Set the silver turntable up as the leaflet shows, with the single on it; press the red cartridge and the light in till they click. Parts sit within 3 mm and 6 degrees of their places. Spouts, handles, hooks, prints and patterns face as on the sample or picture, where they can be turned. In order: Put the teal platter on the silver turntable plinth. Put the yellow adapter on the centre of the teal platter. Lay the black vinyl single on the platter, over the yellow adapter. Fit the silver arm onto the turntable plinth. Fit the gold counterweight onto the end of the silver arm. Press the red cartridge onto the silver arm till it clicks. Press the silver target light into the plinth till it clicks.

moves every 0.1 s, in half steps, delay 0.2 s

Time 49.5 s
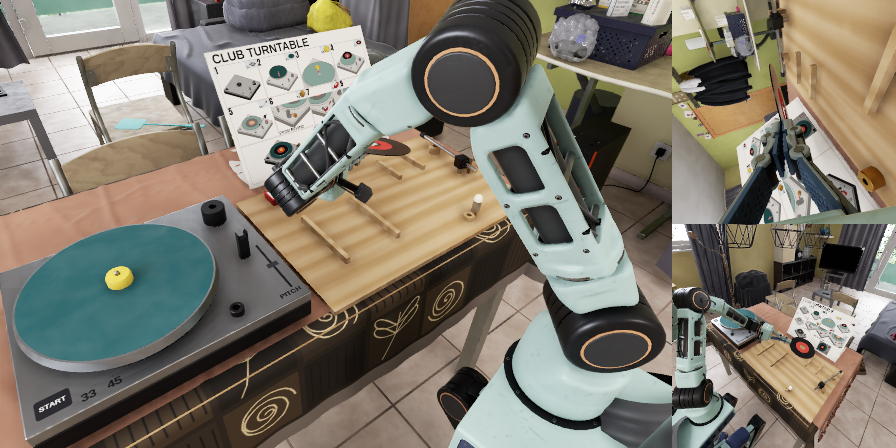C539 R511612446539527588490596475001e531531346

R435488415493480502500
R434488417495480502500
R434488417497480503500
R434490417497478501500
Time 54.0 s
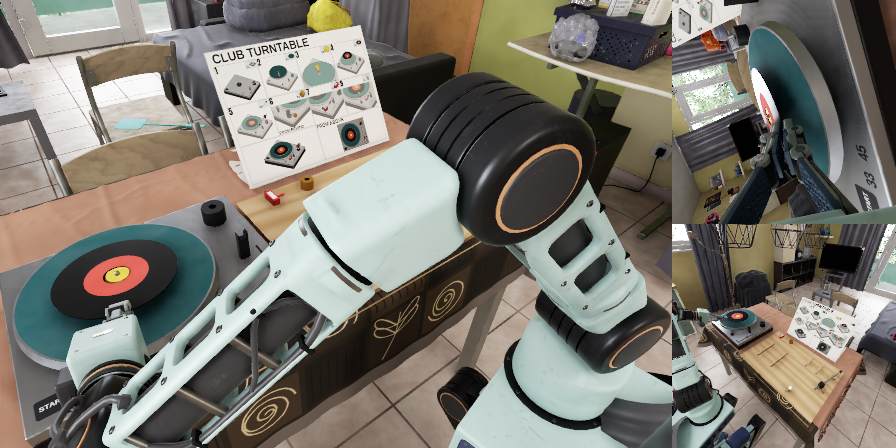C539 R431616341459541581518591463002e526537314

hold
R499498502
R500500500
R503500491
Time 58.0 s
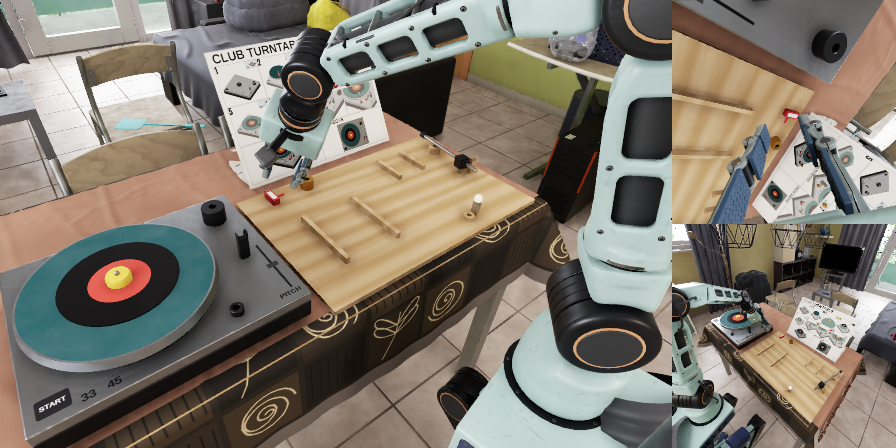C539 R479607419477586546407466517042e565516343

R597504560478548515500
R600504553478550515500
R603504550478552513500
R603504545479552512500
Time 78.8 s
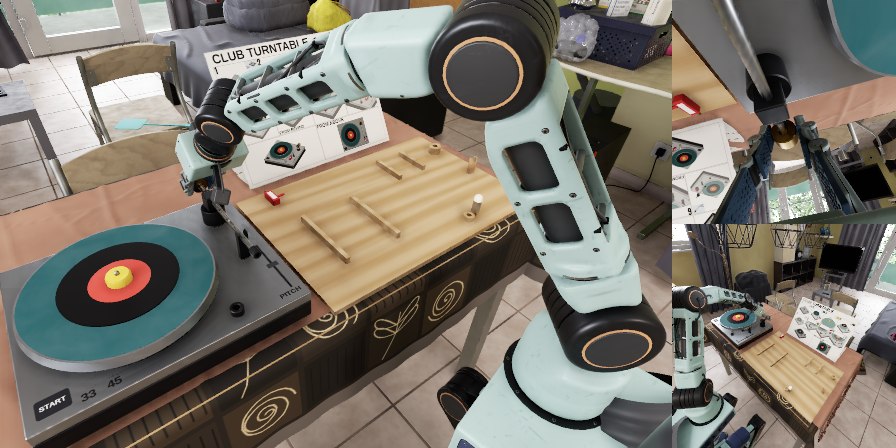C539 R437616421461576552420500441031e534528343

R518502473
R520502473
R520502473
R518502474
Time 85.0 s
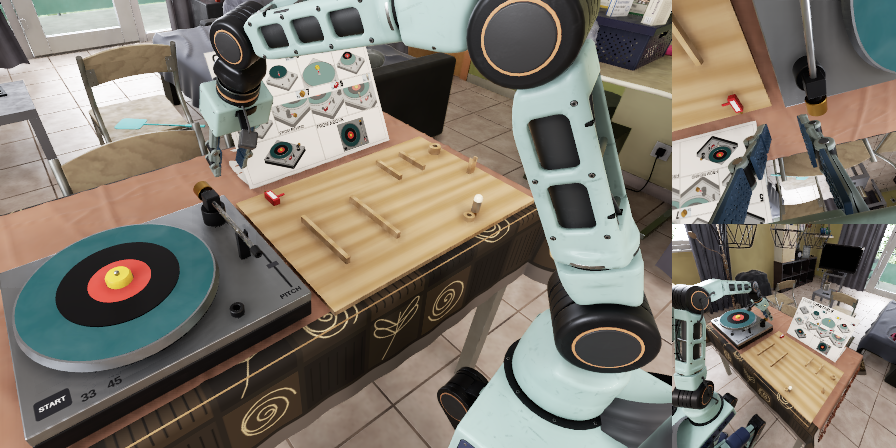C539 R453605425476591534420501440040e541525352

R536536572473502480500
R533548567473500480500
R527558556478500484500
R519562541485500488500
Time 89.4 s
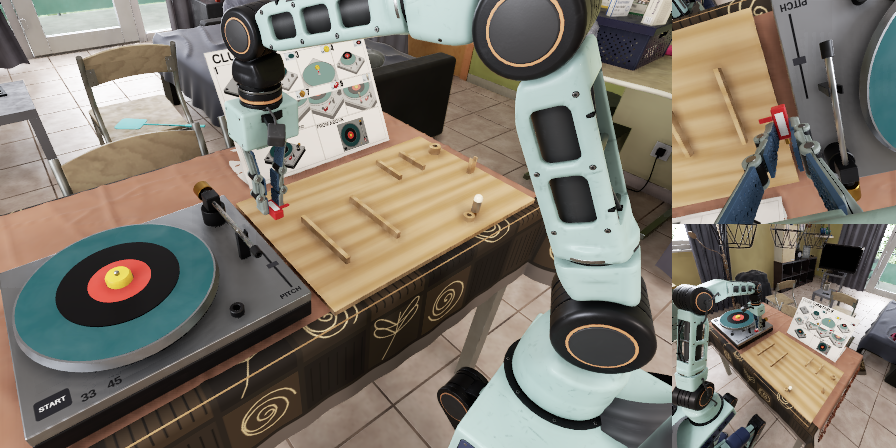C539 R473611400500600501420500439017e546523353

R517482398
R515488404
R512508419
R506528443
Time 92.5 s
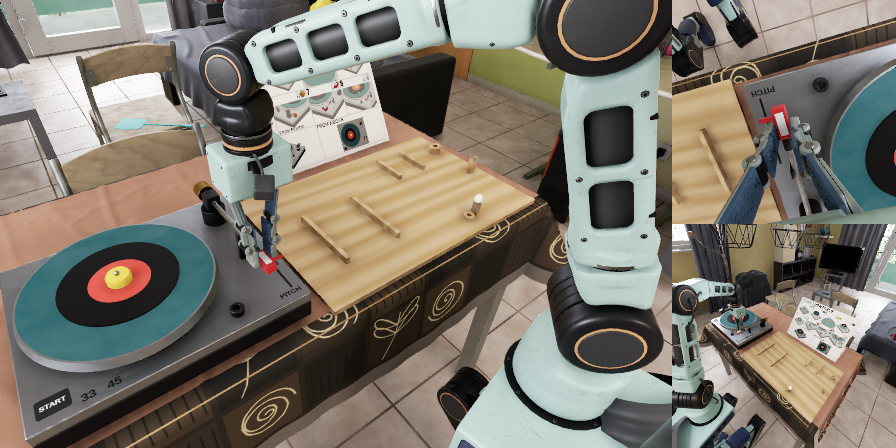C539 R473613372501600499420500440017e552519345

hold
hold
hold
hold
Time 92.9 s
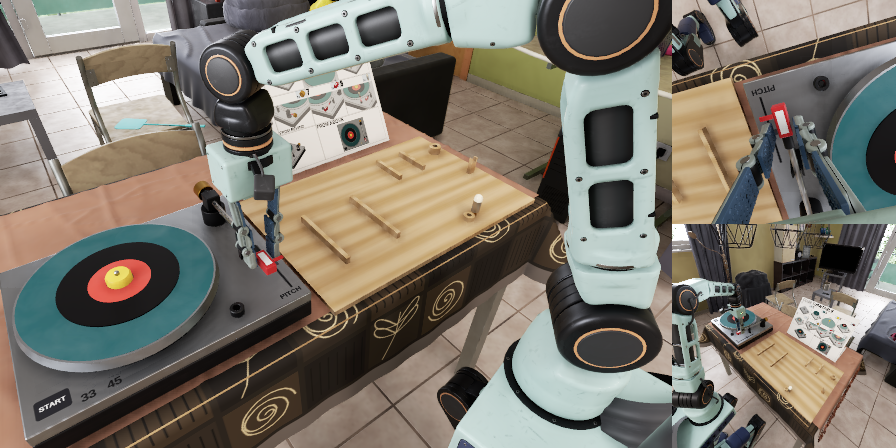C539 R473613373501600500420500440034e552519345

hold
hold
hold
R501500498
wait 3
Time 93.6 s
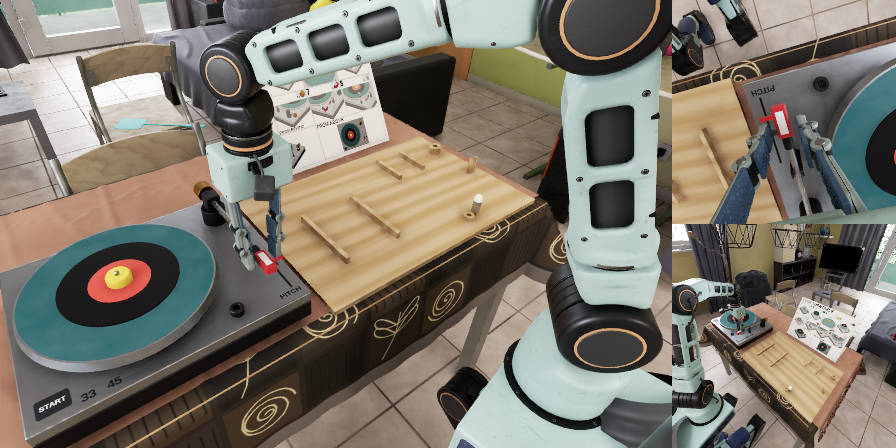C539 R473613373501600500420500440034e552519344

R499476502
R504452508500498500508
R531452526500490500500
R560466545500480500500
R578486560500472500500
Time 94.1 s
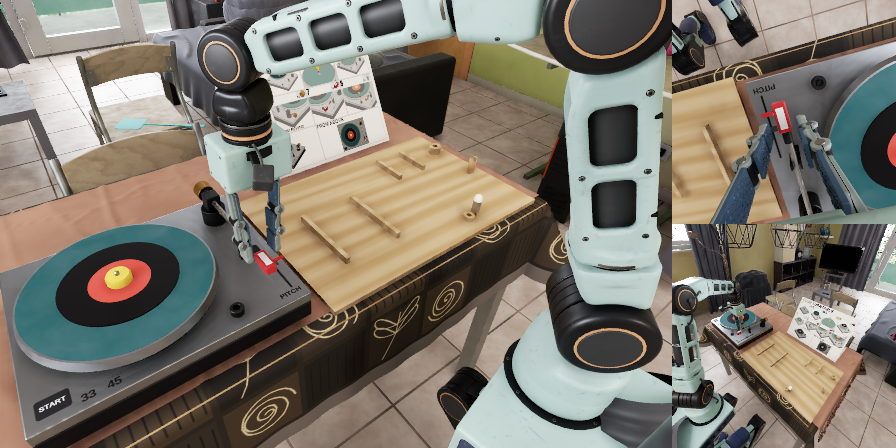C539 R473608373501600500420500440035e554519344

R582502568500468500500
R577510574500468500500
R576508578501468498500
R576508578501468498500
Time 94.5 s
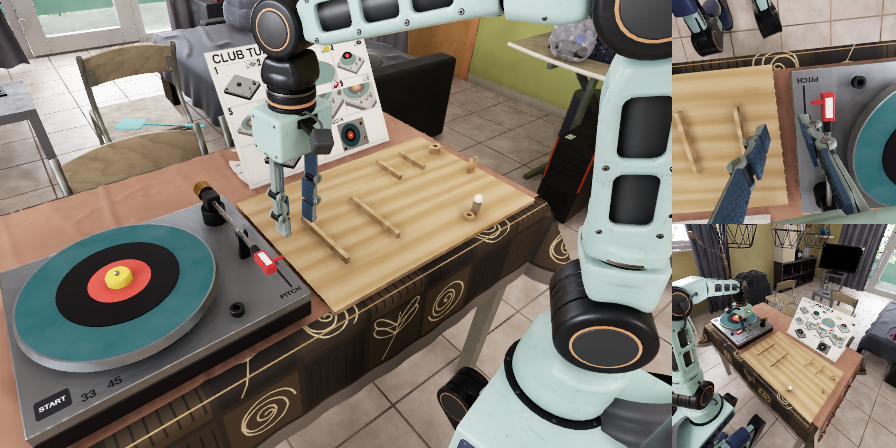C539 R488604385500600499433499426042e564516344

R577508574501468498500
R583508572503470499500
R583506566503472499500
R589508566501470498500
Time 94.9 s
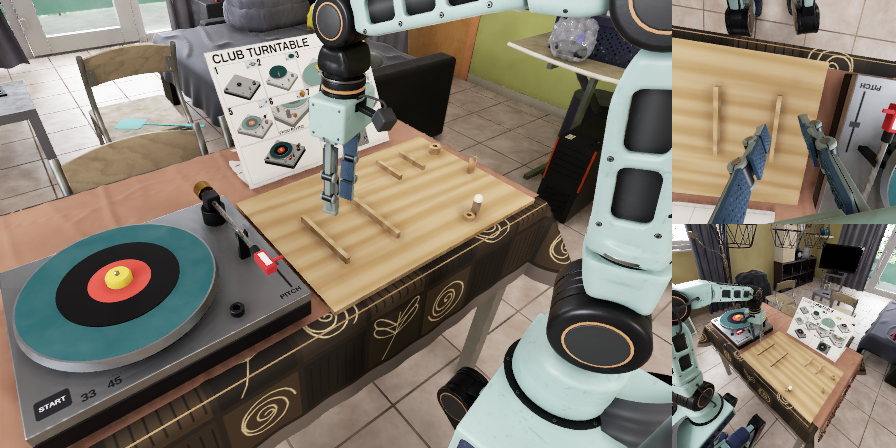C539 R505606402500600499453499412042e569515346

R590508562501470498500
R595508555503470499500
R597506550503472499500
R597506543501472498500
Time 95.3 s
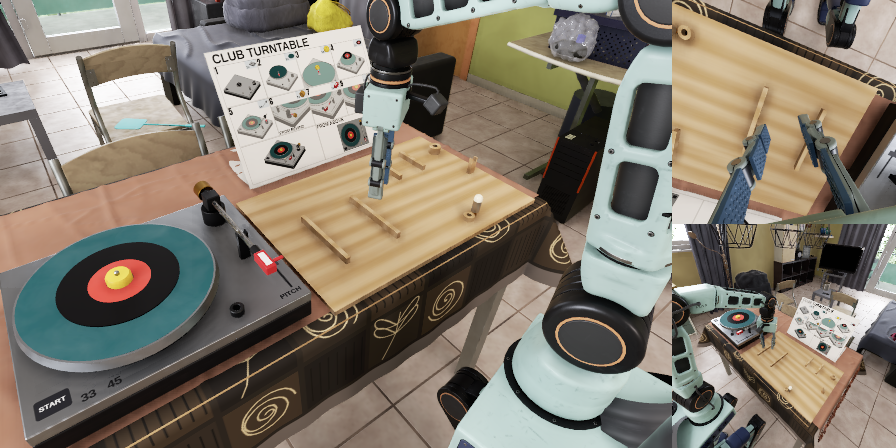C539 R524608416500600499473499404042e573515347

R601508538501470498500
R604508535501470498500
R606508531501470498500
R602508530501470498500
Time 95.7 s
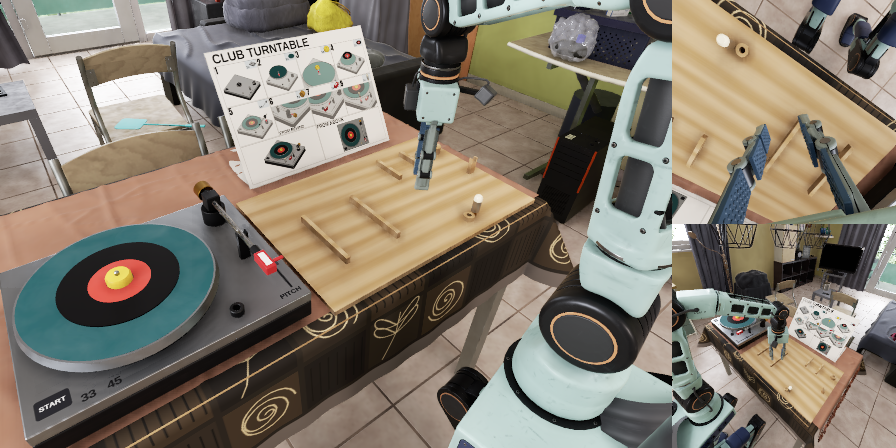C539 R545610426500600500495500400042e576514348

R601510532503470499500
R592518533503472499500
R575528529501476498500
R543540517501486498500
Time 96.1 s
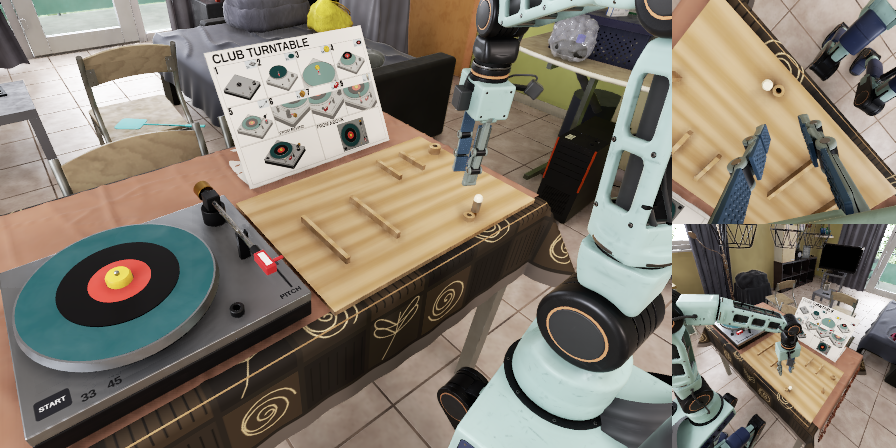C539 R568611433500600500517500402042e578515350

R515542505
R502528501
hold
hold
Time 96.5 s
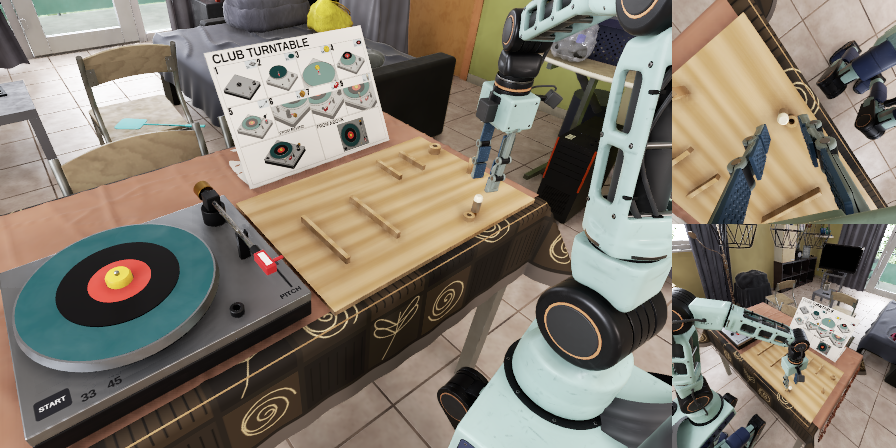C539 R579620437500600500528500404042e576516356

hold
hold
R498520499
R497540501e482506519
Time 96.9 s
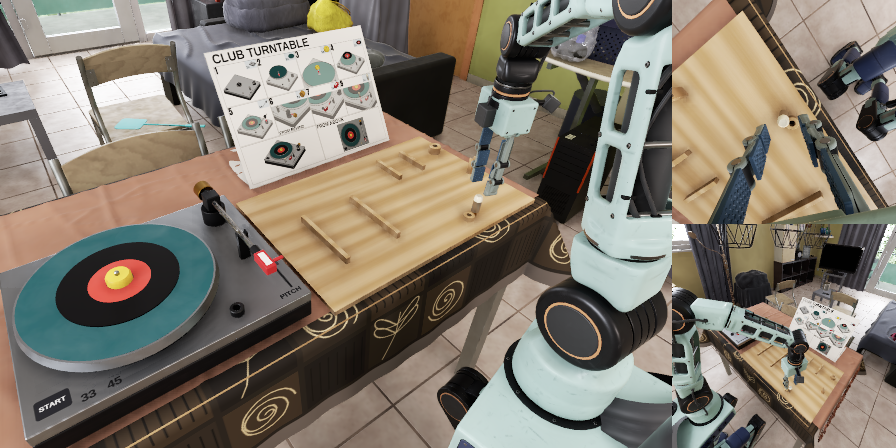C539 R579620437500600500528500404042e576516356

R499548502
R499546502
R500538500500500500500
R500526500
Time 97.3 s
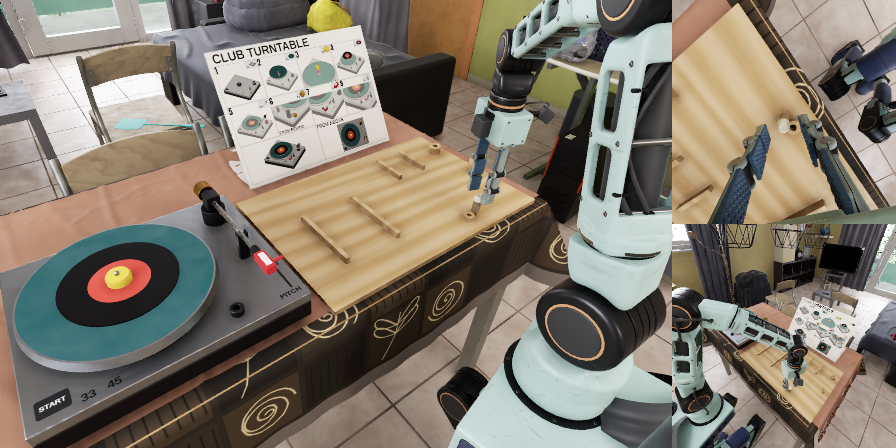C539 R578627438500600500528500404042e574517359

R500512500
hold
hold
R500500500500500500460
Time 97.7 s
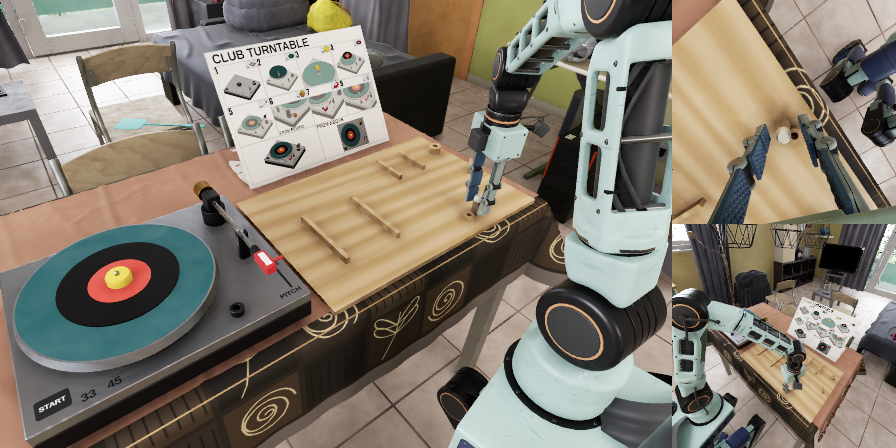C539 R578633438500600500528500404042e572518362

R500500500500500500460
R500500500500500500460
hold
hold
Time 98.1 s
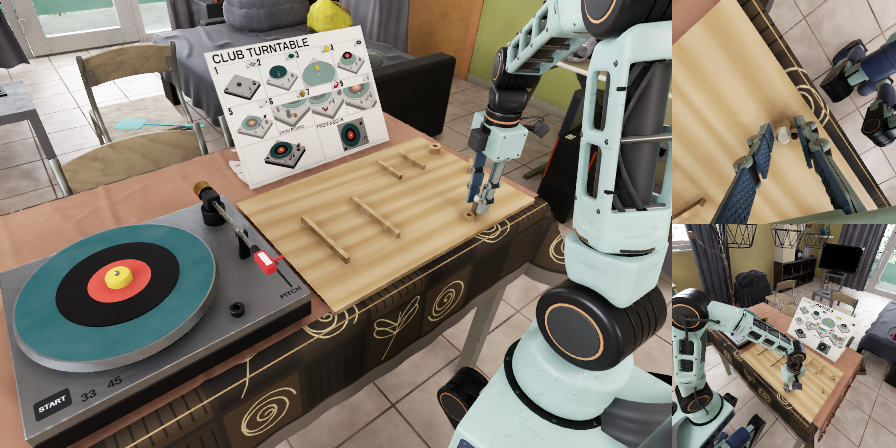C539 R578633438500600500528500404026e572518362

hold
hold
hold
R500480500
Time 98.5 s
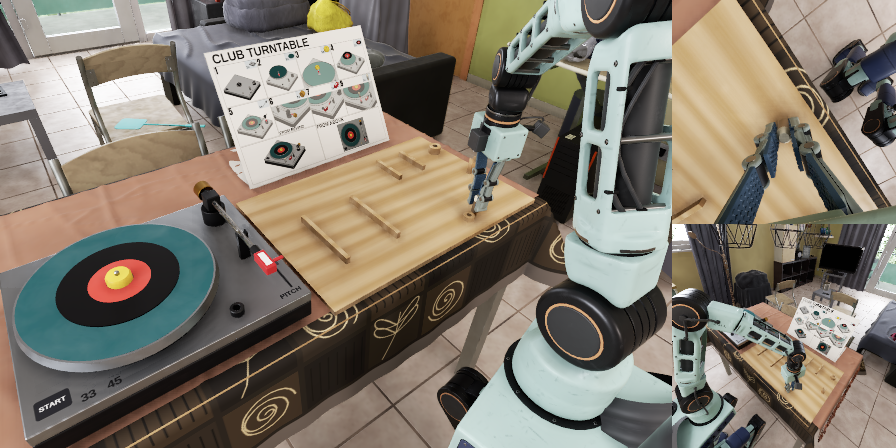C539 R578633438500600500528500404017e572518362

R496458499500498500500
R484436490500492500500
R468428482500484500500
R441444468498470499500
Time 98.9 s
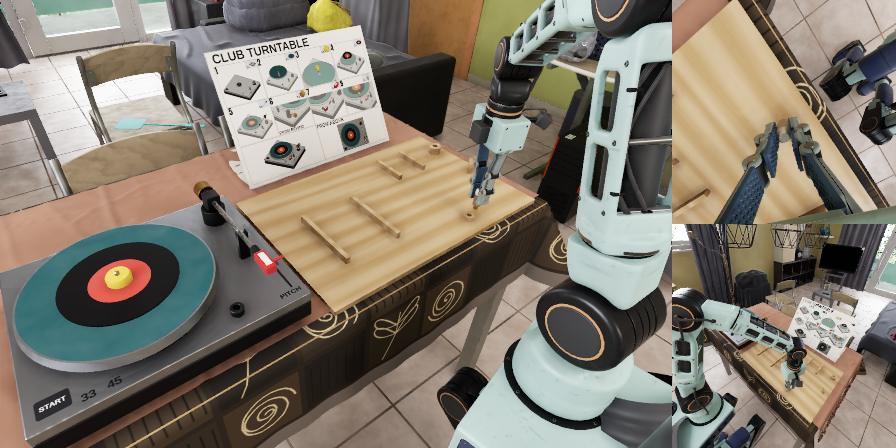C539 R577625437500600501531500405016e574516357

R414468461498456499500
R400482464500452500500
R394482469499452502500
R396482471497454501500
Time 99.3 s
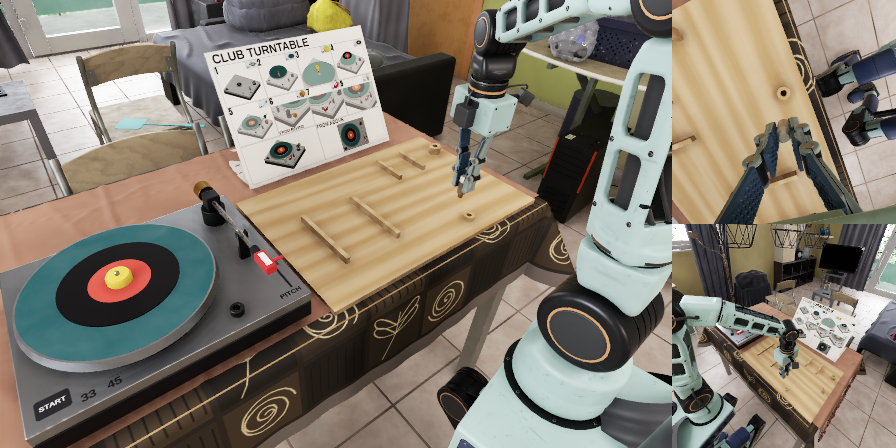C539 R563617430501600501553500415016e577515350

R396484471500454500500
R400484466500456500500
R400484460499456502500
R404484455499458502500
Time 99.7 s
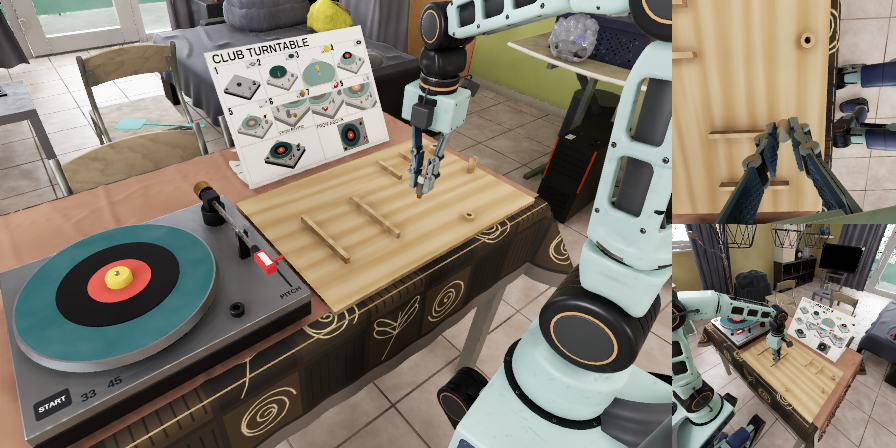C539 R538612423501600501582499442016e575514348

R404484447499458502500
R408484444499458502500
R411486440497458501500
R415486435498458499500
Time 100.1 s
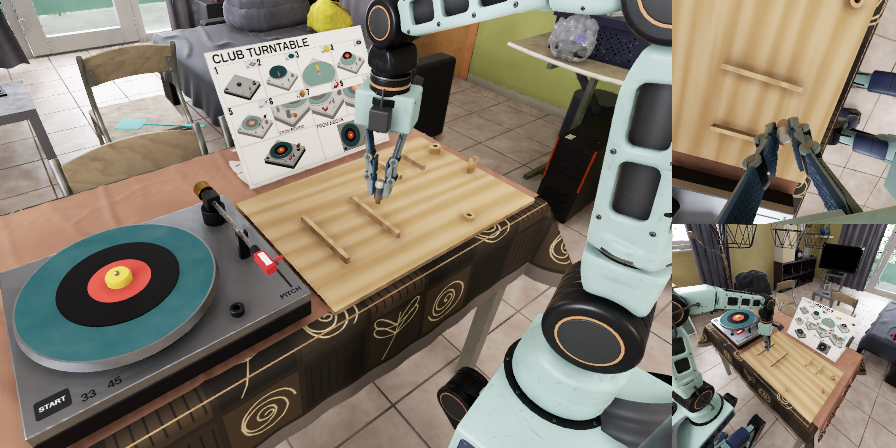C539 R519609413501600501594500467016e573515347

R417486430500458500500
R422484427499458502500
R423482424499456502500
R428484421499456502500
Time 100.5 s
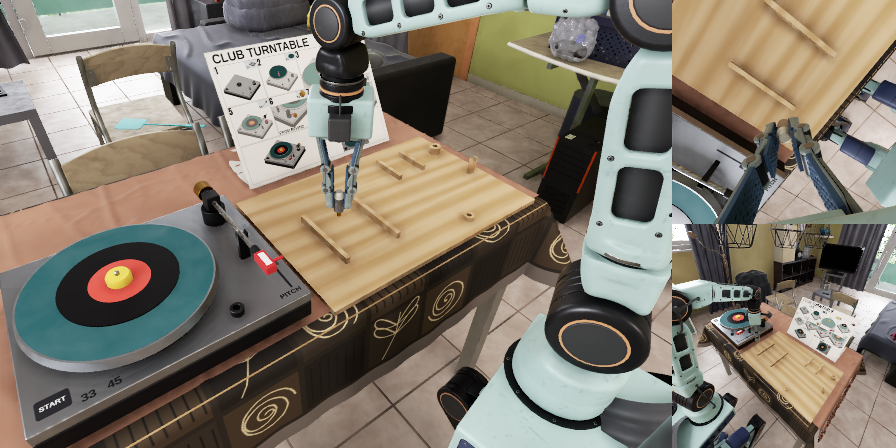C539 R499606396501600501600499503016e568515346

R431482414499452502500
R437482414498450499500
R442482411498450499500
R440482413499450502500
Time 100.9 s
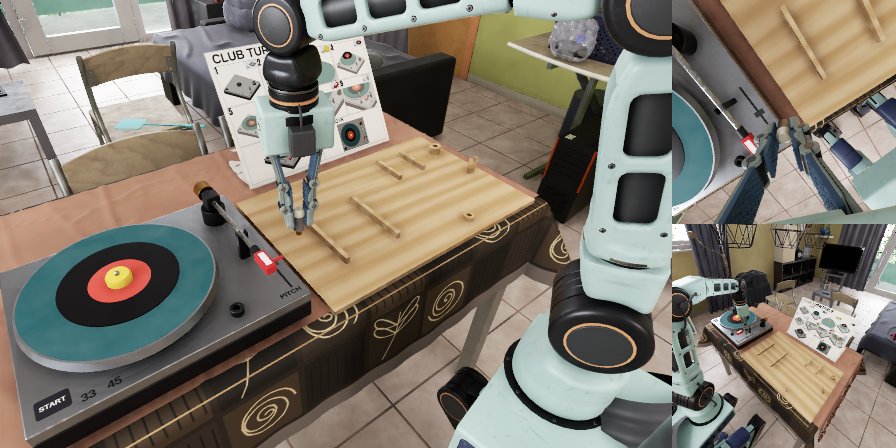C539 R485602380500600501594499534016e565516345

R439482416499450502500
R436490424500452500500
R437504437498458499500e451516495
R458524464497474501500
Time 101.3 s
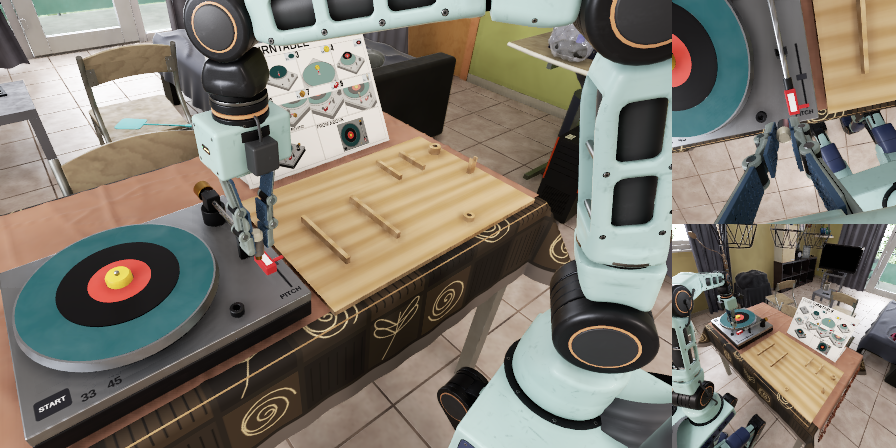C539 R472598361500600501574499567016e559517344

R485538488499490502500
R500526500
hold
hold
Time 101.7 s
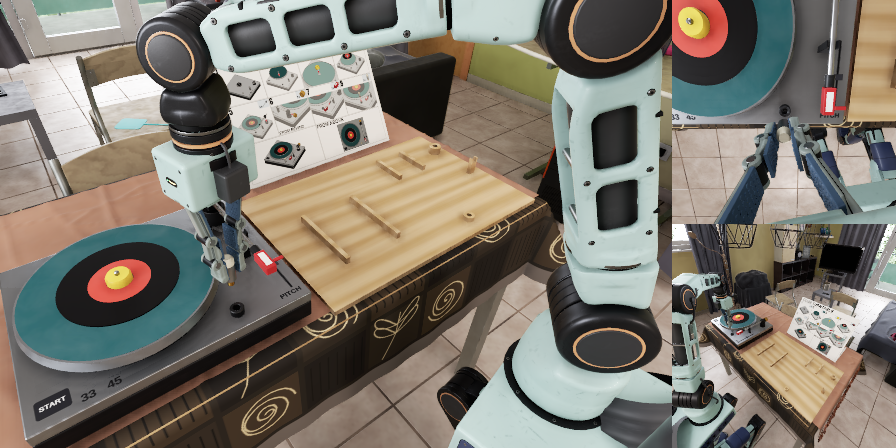C539 R465604355500600500562500578016e551519343

hold
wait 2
R499520502
R499538504501500498500
R499546504
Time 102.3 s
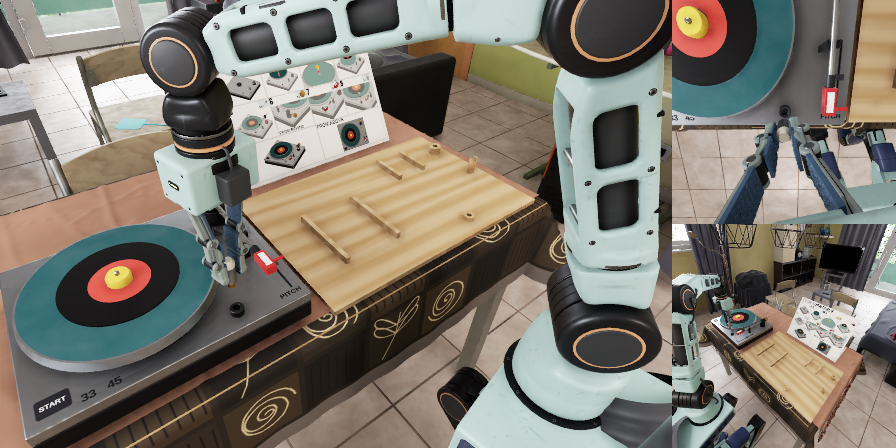C539 R465604355500600500562500578016e551519343

R501542503
R501534503
R500524500
R500518500
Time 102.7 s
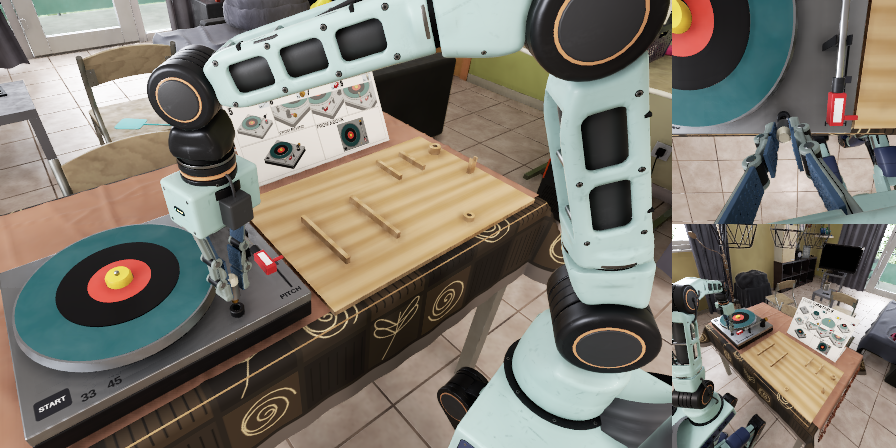C539 R465614355501600500562499578016e549520344

R502518501
R500520500
R499522502
R499526502
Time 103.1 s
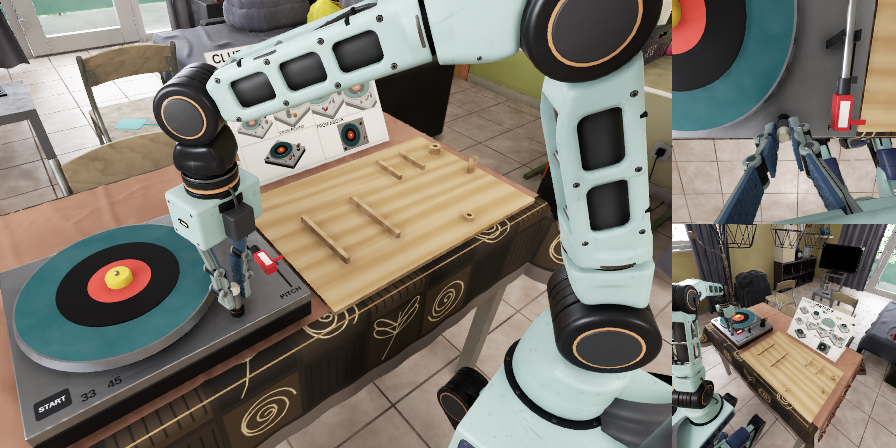C539 R465618355501600500562499578016e548521344

R499528502
hold
R499526502
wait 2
R499514502
R499506502501500498517
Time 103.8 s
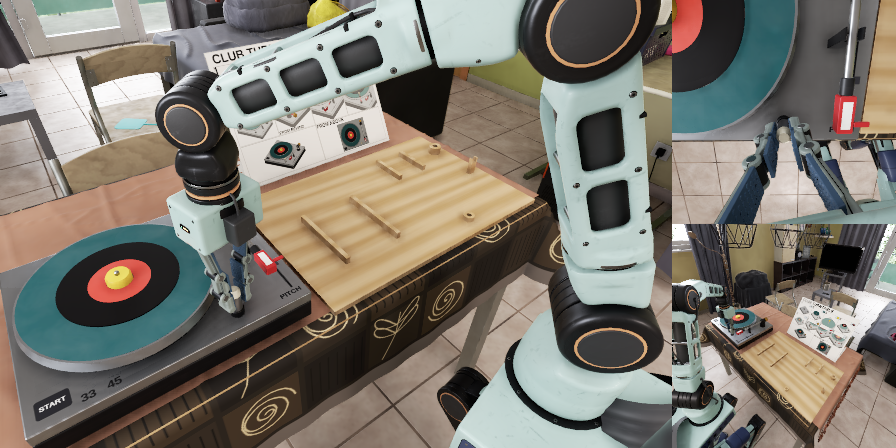C539 R465619355501600501562499578016e547521345

R500504500
hold
hold
R500498500
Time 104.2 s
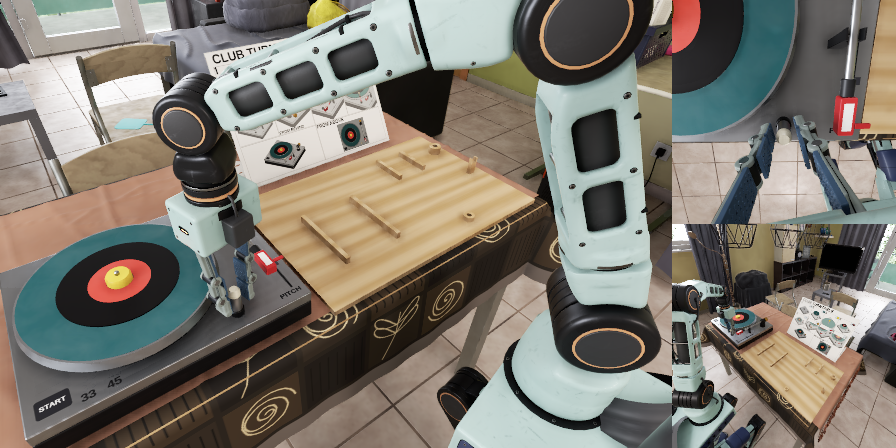C539 R465620355502600501562498578034e547521345

hold
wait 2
R500476500
R502450501
R513424498
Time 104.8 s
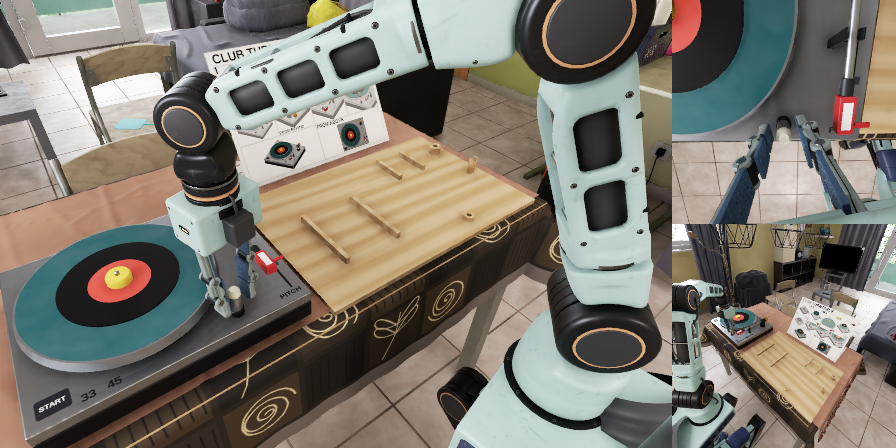C539 R465619355502600501562498578034e547521345

R530414494500500500540
R550410492500500500540
R560422492500500500540
R552440491498500499540
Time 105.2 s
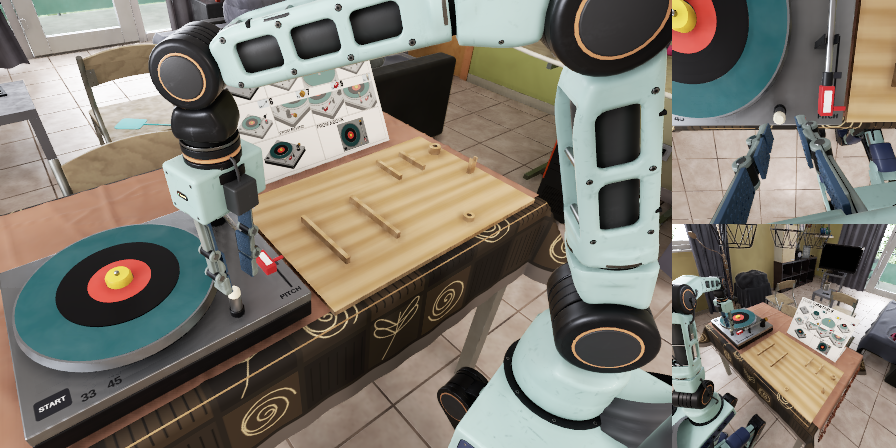C539 R468604355501600501562499578035e554518343

R537458492
R518480496
hold
hold
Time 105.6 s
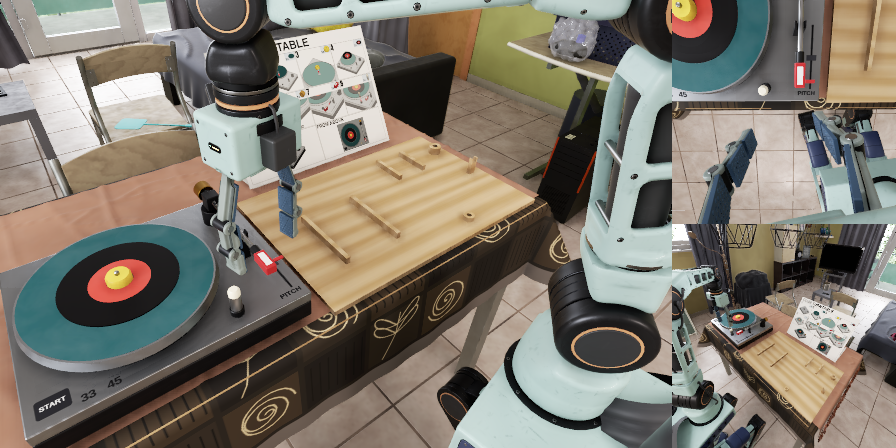C539 R480590353501600500562499578085e567515340

R497500501
hold
R500500500
hold
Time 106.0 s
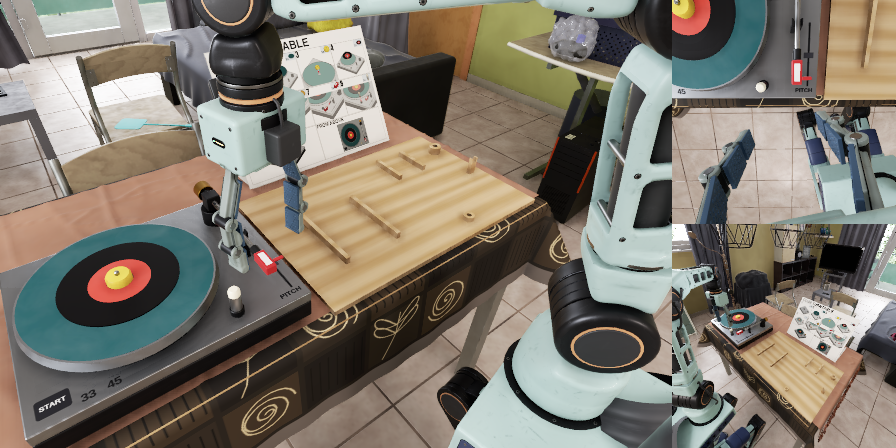C539 R480590353501600500562499578085e566515340

hold
hold
hold
hold
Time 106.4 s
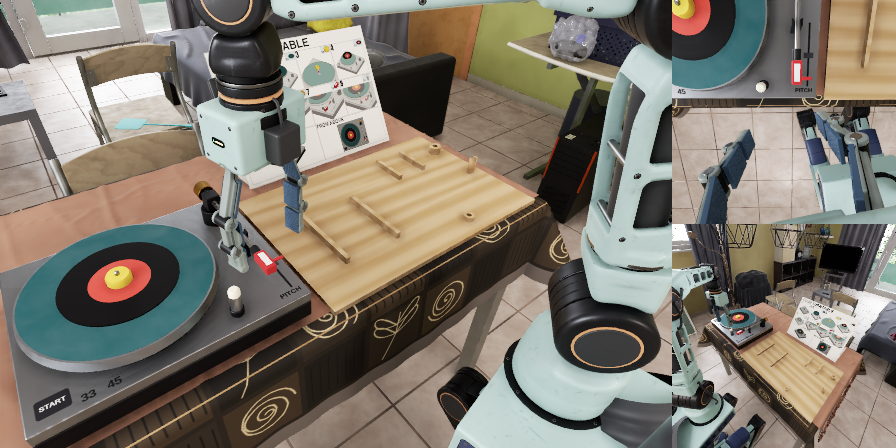C539 R480590353501600500562499578085e566515340

hold
hold
hold
hold
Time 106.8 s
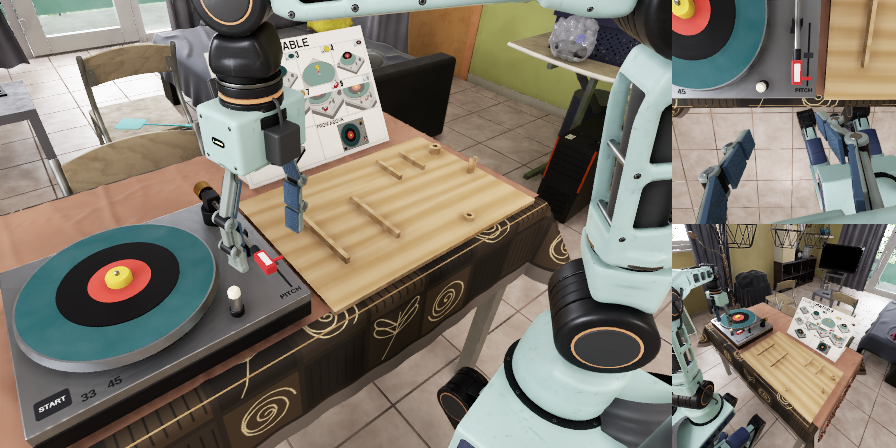C539 R480590353501600500562499578085e566515340

done
